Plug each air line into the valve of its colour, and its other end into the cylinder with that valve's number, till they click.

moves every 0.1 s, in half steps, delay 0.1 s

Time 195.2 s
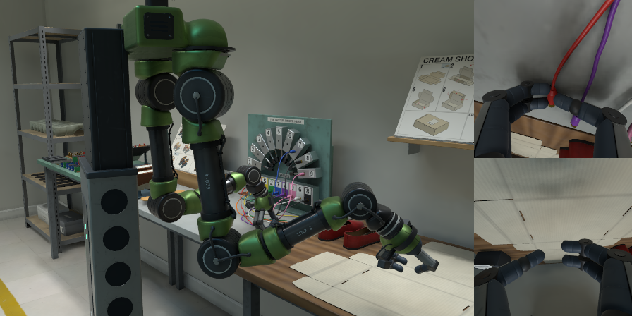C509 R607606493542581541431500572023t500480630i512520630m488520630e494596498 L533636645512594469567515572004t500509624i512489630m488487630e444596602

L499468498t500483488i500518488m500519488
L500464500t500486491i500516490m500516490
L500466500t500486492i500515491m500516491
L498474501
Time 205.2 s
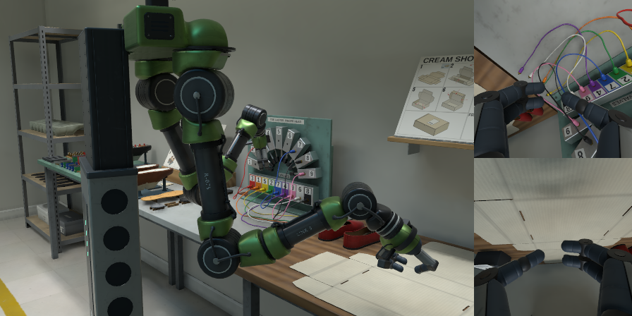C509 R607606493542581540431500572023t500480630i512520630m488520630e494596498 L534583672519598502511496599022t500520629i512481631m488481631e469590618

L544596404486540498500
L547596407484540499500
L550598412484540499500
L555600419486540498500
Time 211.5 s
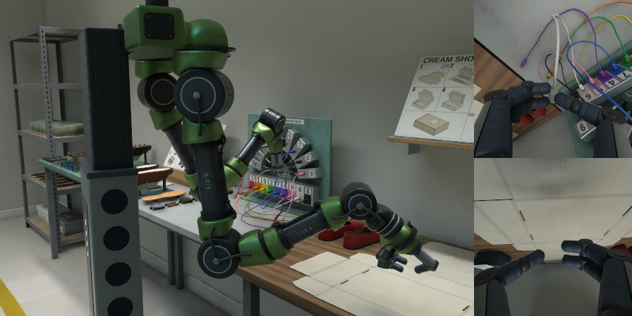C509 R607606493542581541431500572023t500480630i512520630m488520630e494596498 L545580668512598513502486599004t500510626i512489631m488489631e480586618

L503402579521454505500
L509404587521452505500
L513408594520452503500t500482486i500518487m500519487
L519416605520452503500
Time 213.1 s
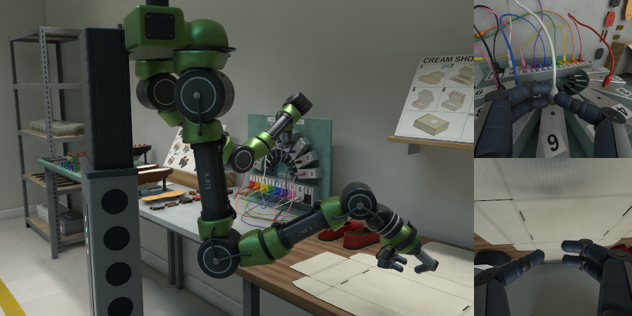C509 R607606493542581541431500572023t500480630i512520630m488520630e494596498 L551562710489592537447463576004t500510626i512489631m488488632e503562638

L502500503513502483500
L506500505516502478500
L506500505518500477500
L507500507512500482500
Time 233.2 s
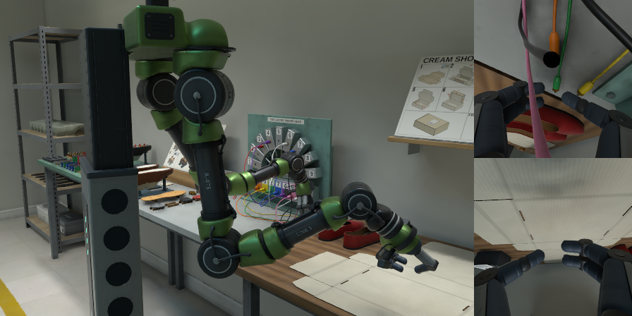C509 R607606493542581541431500572023t500480630i512520630m488520630e494596498 L576627664518595473550515585023t500521629i512480630m488481630e482584623

hold
hold
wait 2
L505514496500502500500
L510528493
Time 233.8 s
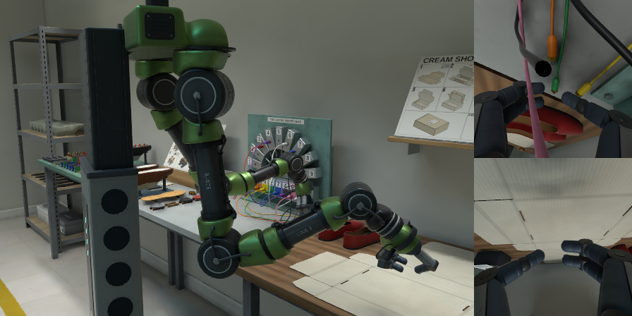C509 R607606493542581541431500572023t500480630i512520630m488520630e494596498 L576627665518595473550515586023t500521629i512480630m488481630e482584623

L511540492500504500500
L508540494500504500500
L504536495
L500528497
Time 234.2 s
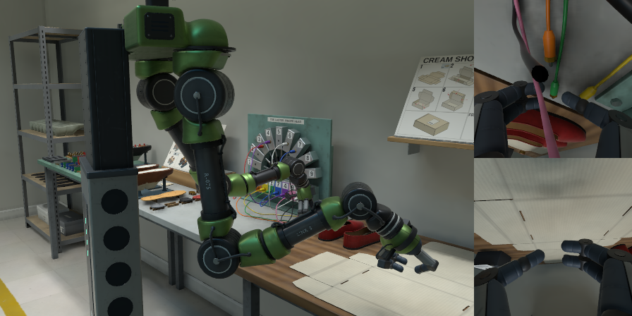C509 R607606493542581541431500572023t500480630i512520630m488520630e494596498 L578632664518595473551515585023t500521629i512480630m488481630e483583623

L499518498
L498512501
hold
hold
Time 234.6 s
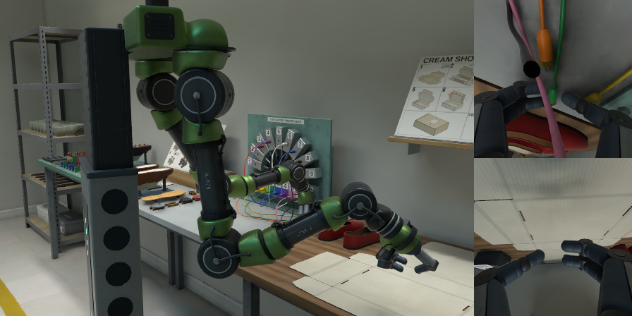C509 R607606493542581541431500572023t500480630i512520630m488520630e494596498 L578636664518595473552514584022t500520629i512480630m488481630e483583623

hold
Lt500498501i500504500m500504500
L496506498t500497501i500505500m500505500
hold
L496504498t500497501i500505500m500505500
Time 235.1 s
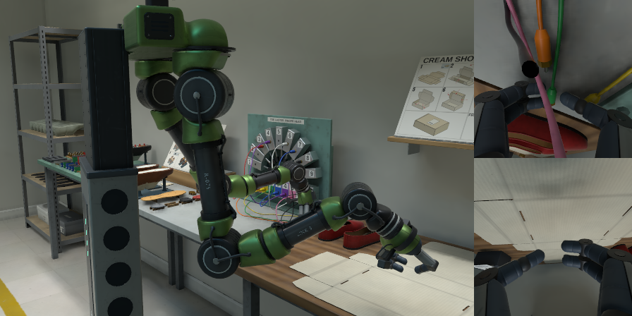C509 R607606493542581541431500572023t500480630i512520630m488520630e494596498 L578636664518595473552514584017t500517628i512483630m488483630e483583623

L496502498t500497501i500505500m500505500
L496500498t500497501i500505500m500505500
L496492498t500499501i500505500m500505500
L498482497t500496498i500503498m500504498
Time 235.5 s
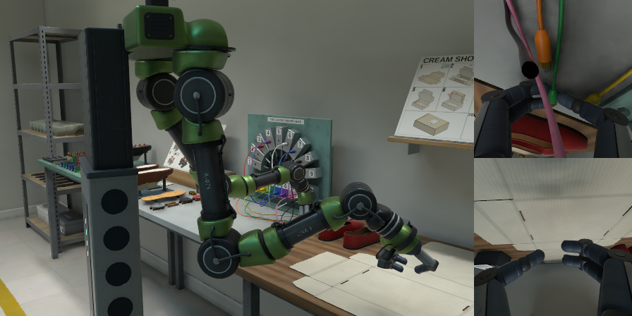C509 R607606493542581541431500572023t500480630i512520630m488520630e494596498 L578636664518595473552514584009t500514628i512488631m488488631e483583623

L501470492t500485490i500511493m500511493
L508458484t500481485i500514490m500514490
L519454462t500484488
L523448439t500484488i500516490m500516489
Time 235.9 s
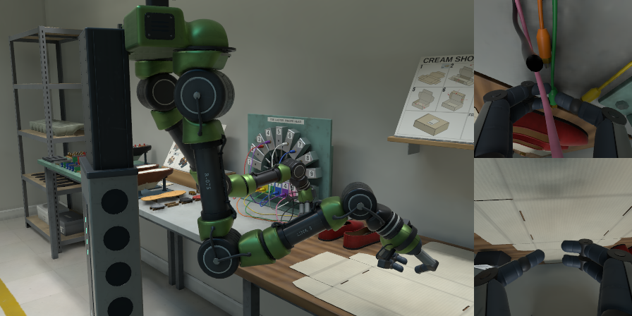C509 R607606493542581541431500572023t500480630i512520630m488520630e494596498 L578633663518595473552515584005t500511626i512489630m488489631e483583623

L504436423497498500500t500484489
L472422419496496498500
L435412431494490495500
L410410447491486491500t500482487i500517488m500518488
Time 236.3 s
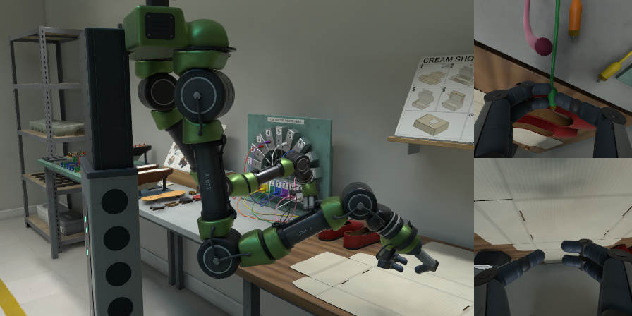C509 R607606493542581541431500572023t500480630i512520630m488520630e494596498 L580623653518594472551515585004t500510626i512489631m488489631e483585619

L391412468487482489500t500480484i500519486m500520486
L382416486487480489500t500478482i500521485m500522484
L375422504487480489500
L374428520487480489500
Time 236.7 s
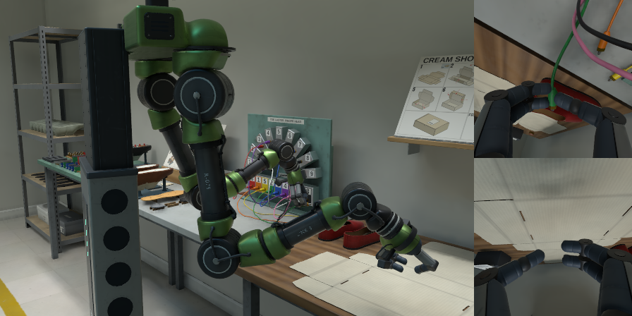C509 R607606493542581541431500572023t500480630i512520630m488520630e494596498 L563608646527591470543517589004t500510626i512490631m488489631e468591614

L374434534486480488500
L375436546486480488500
L379438558488478487500
L383438567488478487500
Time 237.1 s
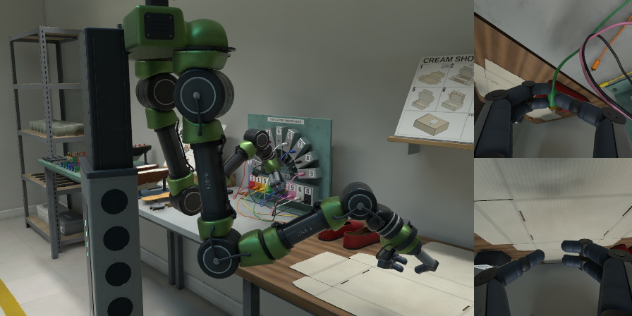C509 R607606493542581541431500572023t500480630i512520630m488520630e494596498 L546598650536587467535520591003t500510626i512490631m488489631e459594613

L389440575488476484500
L394440582488476484500
L398442588488476484500
L406444595488476484500
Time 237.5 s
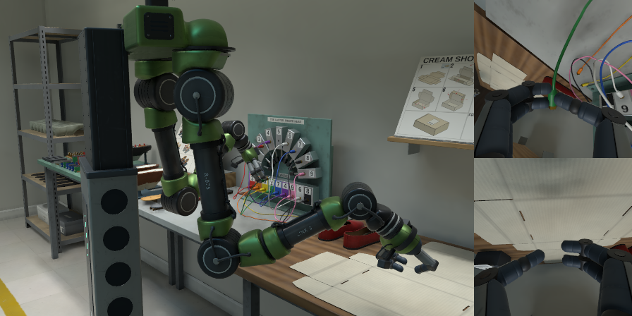C509 R607606493542581541431500572023t500480630i512520630m488520630e494596498 L526587663549581467524524594003t500510626i512490631m488489631e453594616

L412446603490476483500
L418448608491476484500
L422450610489476485500t500479483i500520485m500522485
L426448613488476487500t500482487i500518488m500519488
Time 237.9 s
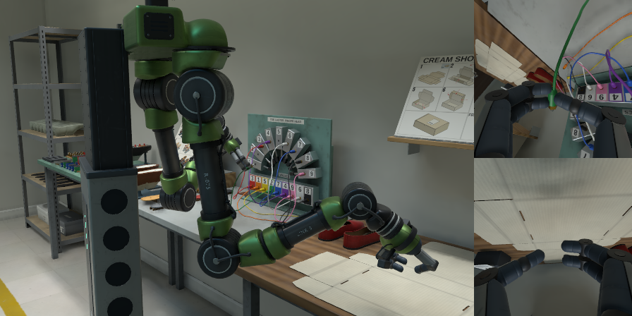C509 R607606493542581541431500572023t500480630i512520630m488520630e494596498 L514580677559574469515527595003t500510626i512490631m488489631e452593622

L434448617485476489500t500485490i500515490m500517490
L440446619483476490500
L452446625480476492500
L465448629478478496500
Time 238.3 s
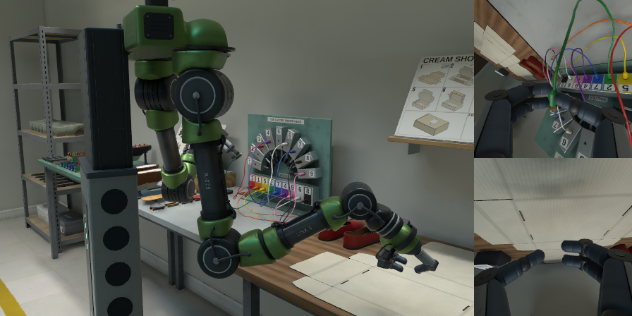C509 R607606493542581541431500572023t500480630i512520630m488520630e494596498 L503570699569567472503536593004t500510626i512490631m488489631e450587641

L478454634474478501500
L491462635472478505500
L505474637468480511500t500482487i500517488m500519488
L517488636464480516500t500480484i500519486m500521486
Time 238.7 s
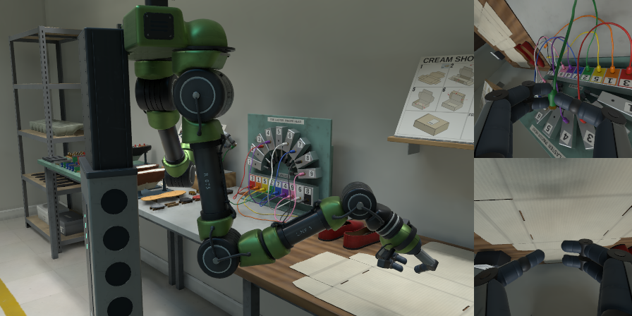C509 R607606493542581541431500572023t500480630i512520630m488520630e494596498 L500564717572563471494547588004t500510626i512490631m488489631e450578655

L532504627464482521500t500478481i500521484m500523484
L545520613463482524500t500478482
L558536591463486527500
L568546567464488528500
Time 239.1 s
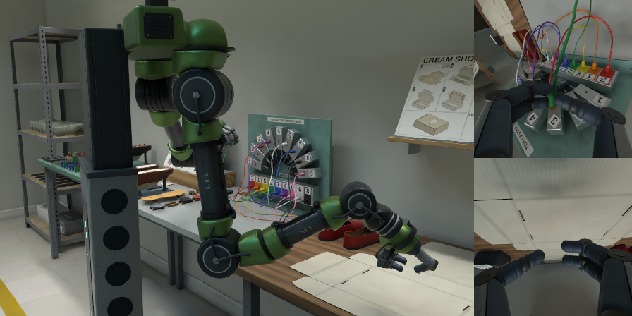C509 R607606493542581540431500572023t500480630i512520630m488520630e494596498 L504564739569563465481563575003t500510626i512490631m488489631e455562672

L573552533468490528500
L571554506474492526500
L562550487483494517500
L550540481
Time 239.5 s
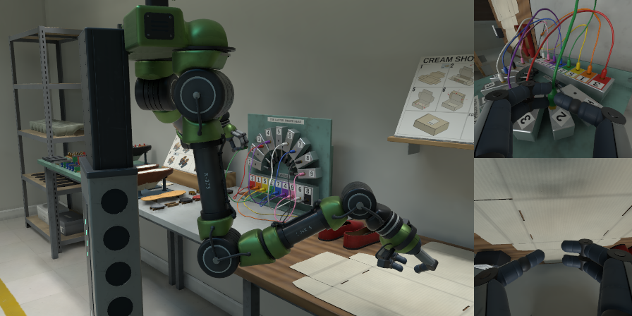C509 R607606493542581540431500572023t500480630i512520630m488520630e494596498 L515572747562565456467572561003t500510626i512490631m488489631e463547681

L534526485t500481485i500519486m500521486
Lt500483489i500516489m500518489
Lt500484490i500515490m500517490
hold
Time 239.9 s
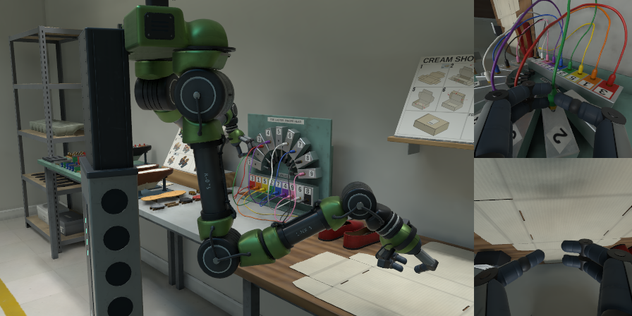C509 R607606493542581540431500572023t500480630i512520630m488520630e494596498 L521577745560566454463573557003t500510626i512490631m488489631e467545680

hold
hold
hold
hold
L498496494
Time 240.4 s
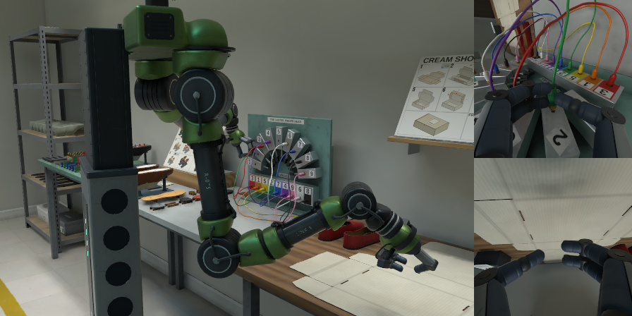C509 R607606493542581540431500572023t500480630i512520630m488520630e494596498 L521578745560566454463573557004t500510626i512490631m488489631e467546680

hold
hold
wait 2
L502500496
L504502495
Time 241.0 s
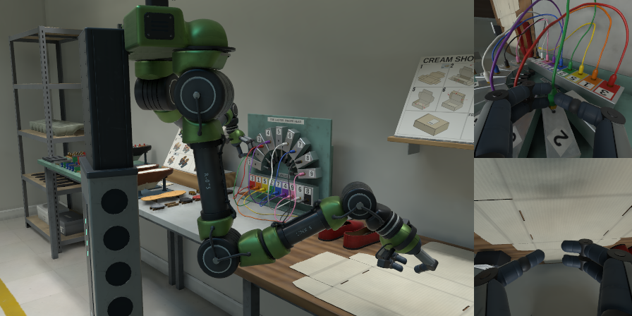C509 R607606493542581540431500572023t500480630i512520630m488520630e494596498 L521577744560566454463573557004t500510626i512490631m488489631e467546680

hold
hold
hold
hold
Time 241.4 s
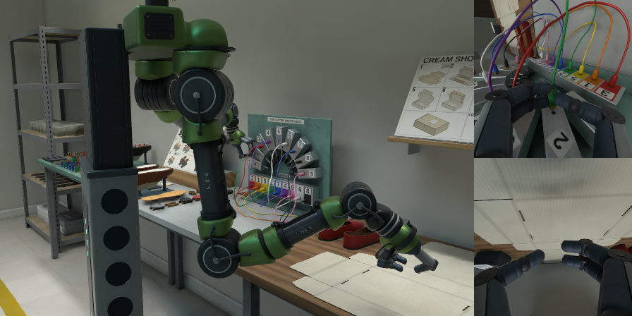C509 R607606493542581540431500572023t500480630i512520630m488520630e494596498 L522578744560566454463573557004t500510626i512490631m488489631e468546679

hold
L502500499501504502500
L506502501501508502500
L510502503
L511500505
L510498507
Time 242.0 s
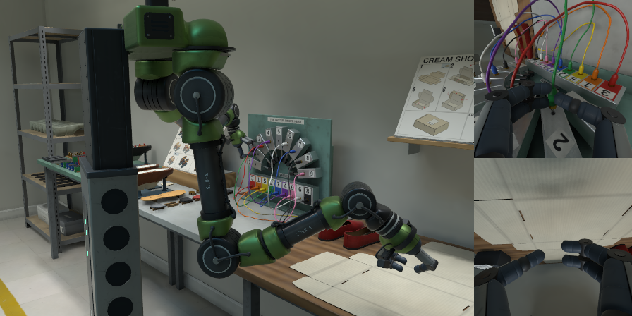C509 R607606493542581540431500572023t500480630i512520630m488520630e494596498 L523579745558566453464573558004t500510626i512490631m488489631e469544680

L510498507
L511496509500500500500
L512496506
L514496509t500483487i500517488m500519488
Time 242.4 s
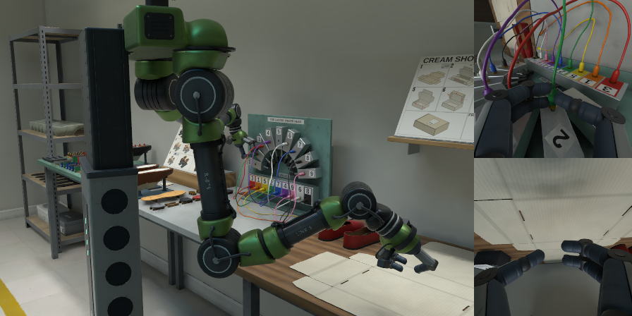C509 R607606493542581540431500572023t500480630i512520630m488520630e494596498 L524579746558566452465573559004t500510626i512490631m488489631e470541682

L515496511t500481485i500519486m500521486
L519496513t500479482i500521484m500522484
L519496513t500478481i500522483m500523483
hold
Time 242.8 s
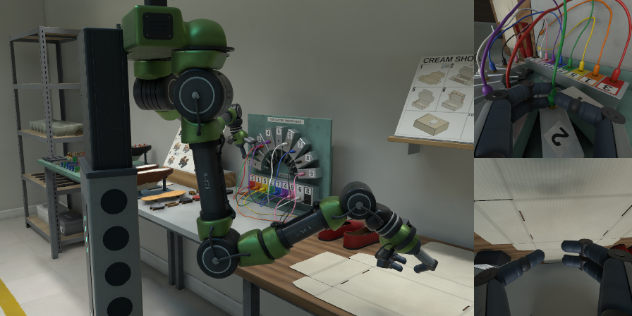C509 R607606493542581541431500572023t500480630i512520630m488520630e494596498 L525579747557566452465573558004t500510626i512490631m488489631e471536683

L514496509
hold
L510496507
L505496504
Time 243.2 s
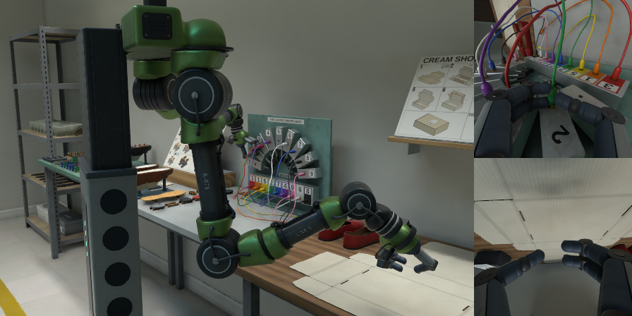C509 R607606493542581541431500572023t500480630i512520630m488520630e494596498 L526579748557566452464573558004t500510626i512489631m488489631e471534684

L499496498
L498496497
L499496496
L500496497
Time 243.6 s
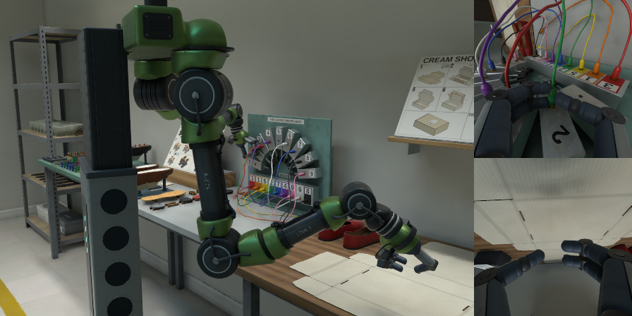C509 R607606493542581540431500572023t500480630i512520630m488520630e494596498 L526579748557566452464573558004t500510626i512489631m488489631e471536683

L503496498
L504496499
hold
hold
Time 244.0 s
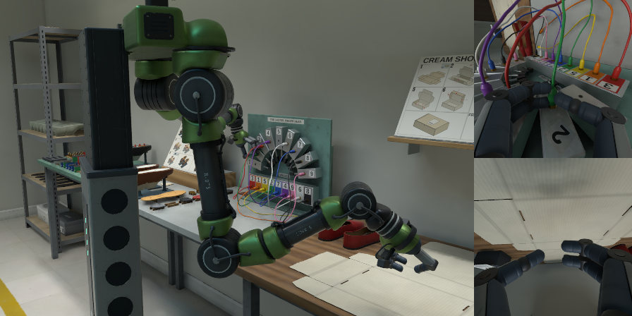C509 R607606493542581540431500572023t500480630i512520630m488520630e494596498 L526579748557566452464573558004t500510626i512489631m488489631e471537683

hold
L500494497i500522484m500523484
L499494498t500484488i500515488m500516488
Lt500498498i500502496m500503496
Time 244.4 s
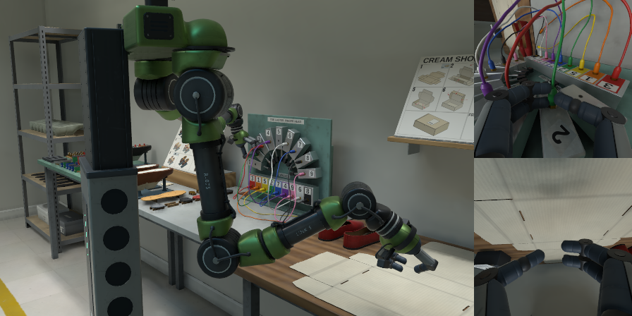C509 R607606493542581540431500572023t500480630i512520630m488520630e494596498 L526579748557566452464573558004t500510626i512489631m488489631e471536683

L497492500t500509503i500493499m500493499
Lt500511504i500491500m500492500
L496492501t500512504i500491500m500491500
L487484507t500506502i500495500m500496500
